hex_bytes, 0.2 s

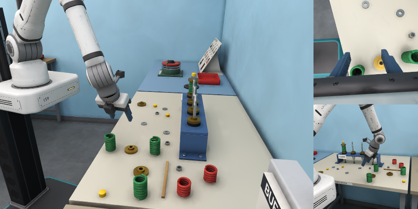R -134 376 793, 17 86 49, 95 -1 -32, 64. Base. Camera 507, 0 38 92, 100 -1 0

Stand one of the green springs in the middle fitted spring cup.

6847007FC8987FE7036AB800800800
